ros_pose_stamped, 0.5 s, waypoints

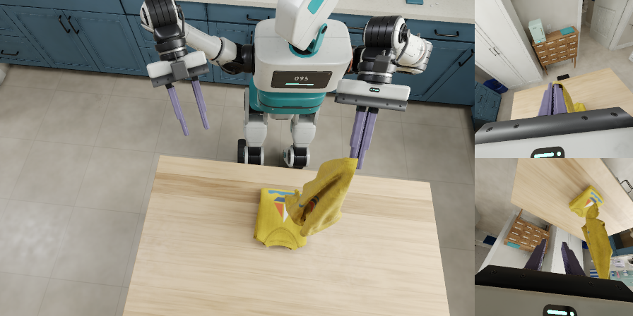R 467 -323 508, 65 23 -72, -36 93 -3, 40. L 580 32 562, 79 -11 -60, -19 -98 -7, 2. Base. Camera 831 -217 1155, -40 0 -92, -1 100 0
right_pose: {position: {x: 0.4673, y: -0.3233, z: 0.5081}, orientation: {x: -0.177, y: 0.911, z: 0.057, w: 0.368}}
right_gripper: {position: 0.0400}
left_pose: {position: {x: 0.5799, y: 0.0317, z: 0.5624}, orientation: {x: 0.890, y: -0.102, z: 0.445, w: 0.010}}
left_gripper: {position: 0.0020}
base: {forward: 0.0000, left: 0.0000, turn_left: 0.000}

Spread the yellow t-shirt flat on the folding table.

right_pose: {position: {x: 0.4671, y: -0.3233, z: 0.5081}, orientation: {x: -0.178, y: 0.910, z: 0.056, w: 0.371}}
left_pose: {position: {x: 0.5802, y: 0.0312, z: 0.5630}, orientation: {x: 0.890, y: -0.102, z: 0.444, w: 0.010}}
left_gripper: {position: 0.0000}
